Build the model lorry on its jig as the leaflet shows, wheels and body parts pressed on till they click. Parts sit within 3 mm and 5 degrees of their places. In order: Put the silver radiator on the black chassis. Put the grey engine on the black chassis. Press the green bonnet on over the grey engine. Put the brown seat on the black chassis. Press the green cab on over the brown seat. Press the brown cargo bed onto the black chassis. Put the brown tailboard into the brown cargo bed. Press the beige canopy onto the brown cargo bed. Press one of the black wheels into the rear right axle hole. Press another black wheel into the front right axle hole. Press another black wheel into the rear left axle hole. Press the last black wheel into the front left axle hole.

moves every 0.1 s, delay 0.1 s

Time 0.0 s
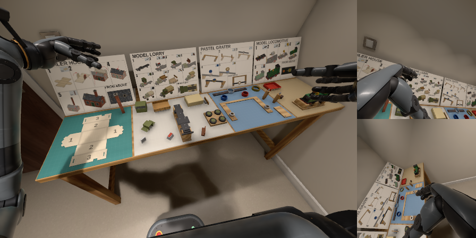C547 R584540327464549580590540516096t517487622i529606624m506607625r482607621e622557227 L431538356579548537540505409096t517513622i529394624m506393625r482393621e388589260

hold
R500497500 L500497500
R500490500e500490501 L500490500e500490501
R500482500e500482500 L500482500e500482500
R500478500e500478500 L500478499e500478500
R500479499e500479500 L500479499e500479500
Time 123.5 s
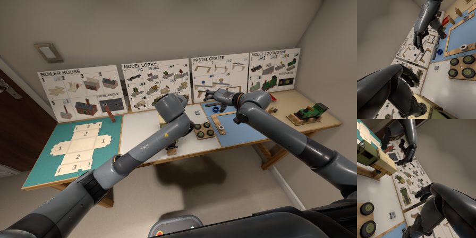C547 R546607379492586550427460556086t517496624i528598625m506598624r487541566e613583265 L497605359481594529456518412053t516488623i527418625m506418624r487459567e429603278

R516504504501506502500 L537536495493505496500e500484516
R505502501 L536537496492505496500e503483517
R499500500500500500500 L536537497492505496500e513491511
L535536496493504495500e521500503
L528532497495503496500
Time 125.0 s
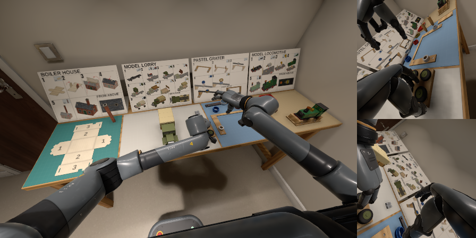C547 R555609380493585553434456562086t517496624i528598625m506598624r487541566e612586260 L527641356493599510446504416053t516488623i527418625m506418624r487459567e440598284

L500500500
hold
Lt501497500i500503500m500503500
Lt501495500i500505500m500505500
hold
L499500500t500495500i500505500m500505500
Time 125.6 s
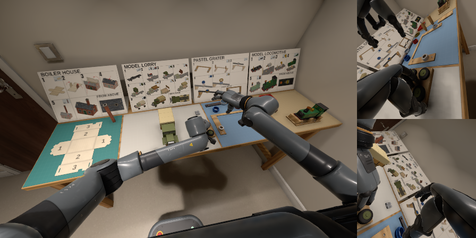C547 R555609380493585553434456562086t517496624i528598625m506598624r487541566e612586260 L528642356493599510446505416047t517485623i526422625m506422624r487459567e440598284

Lt500496500i500505500m500505500
Lt500496500i500505500m500505500
Lt500496500i500505500m500505500
Lt500501500i500505500m500505500
Li500505500m500505500
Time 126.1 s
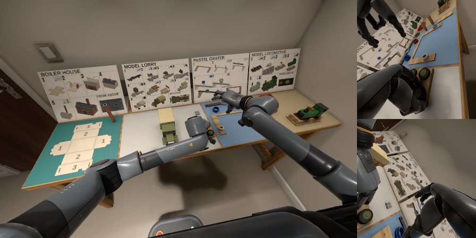C547 R555609380493585553434456562086t517496624i528598625m506598624r487541566e612586260 L527642356493599510446505416037t517482624i526428625m506429625r487459567e440598284

Lt500495499i500503499m500502499r500500499
Lt501484497i499507498m500506497r500500497
Lt502474494i499511497m500510496
L500499500t502472493i499512497m500511496r500500497
L500492500i499513497m500512496r500500497
L499483501t502472493r500500497
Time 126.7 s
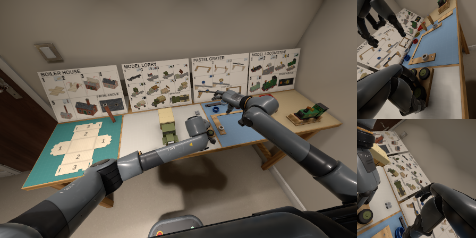C547 R555609380493585553434456562086t517496624i528598625m506598624r487541566e612586260 L527642356493599510446505416034t516481624i526430624m506431624r487459564e440598284

L494474501499498497500t503475493i499513497r500500497
L488470501497496493500r500500497e485497503
L482468502495494489500e475493504
L477467504494492486500r500499497e471493502
L475468505493491484500e474499496
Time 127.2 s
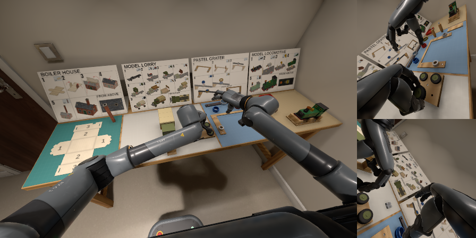C547 R555609380493585553434456562086t517496624i528598625m506598624r487541566e612586260 L522626357506600505453507412032t516479623i526430624m506431624r487459559e433596286

L475468504493491484500
L475470504494492485500t504475493r500499499
R501499499 L474473504494492485500
L471478504493491485500
L468482505493491485500
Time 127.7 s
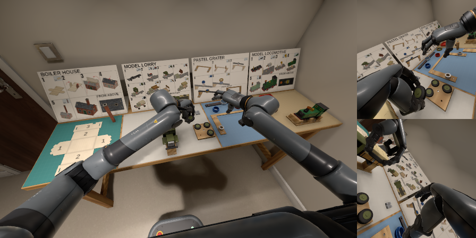C547 R555608380493585553434456562086t517496624i528598625m506598624r487541566e612585260 L508609359535593497471508405032t517479623i526430625m506431624r486458557e421597281

L465488505494492485500
R499500500 L462494505494491485500
L460498505494491484500
L460500506494492484500
L459502506494492485500
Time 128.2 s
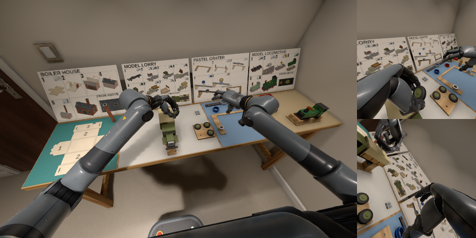C547 R555608380493585553434456562086t517496624i528598625m506598624r487541566e612585260 L489604361562578495489502401032t517479623i526430625m506431624r486458557e412602270

L459503506493491485500
L460503505493491485500
L463504505494491485500
L467510504494491485500
L473516503494492485500
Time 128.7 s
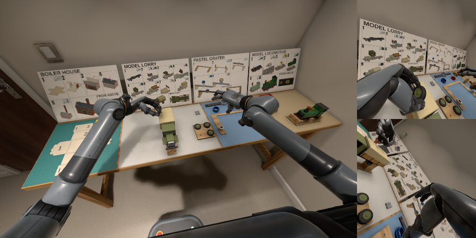C547 R555608380493585553434456562086t517496624i528598625m506598624r487541566e612585260 L468606364583556499505491401032t517479623i526430625m506431624r486458557e406606258

L480523502494492485500
L486529501494491485500
R501500500 L491535500494491484500
L494539500494491484500
L496541500493491485500
